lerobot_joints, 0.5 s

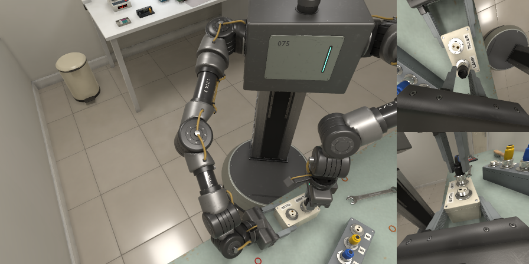R joints 76 12 -110 47 -34 79 -150, 543 -27 34, -52 81 -26, 84 54 0, 70. L joints 110 2 -118 95 -61 18 95, 509 38 95, 0 0 -100, -100 -4 0, 29. Torso joints 675. Base. Camera 911 -179 885, -62 -15 -77, -14 99 -8
{"right_j1.pos": 75.5, "right_j2.pos": 12.2, "right_j3.pos": -110.4, "right_j4.pos": 46.8, "right_j5.pos": -34.3, "right_j6.pos": 78.6, "right_j7.pos": -150.0, "right_grip.pos": 63, "left_j1.pos": 109.8, "left_j2.pos": 1.6, "left_j3.pos": -118.4, "left_j4.pos": 94.5, "left_j5.pos": -61.0, "left_j6.pos": 17.7, "left_j7.pos": 94.6, "left_grip.pos": 26, "t1.pos": 675.1, "forward.pos": 0.0, "left.pos": 0.0, "turn_left.pos": 0.0}

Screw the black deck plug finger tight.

{"right_j1.pos": 75.3, "right_j2.pos": 12.0, "right_j3.pos": -110.6, "right_j4.pos": 46.4, "right_j5.pos": -34.1, "right_j6.pos": 78.7, "right_j7.pos": -150.1, "right_grip.pos": 54, "left_j1.pos": 107.0, "left_j2.pos": 1.7, "left_j3.pos": -117.9, "left_j4.pos": 93.7, "left_j5.pos": -61.9, "left_j6.pos": 15.3, "left_j7.pos": 102.7, "left_grip.pos": 34, "t1.pos": 674.8, "forward.pos": 0.0, "left.pos": 0.0, "turn_left.pos": 0.0}
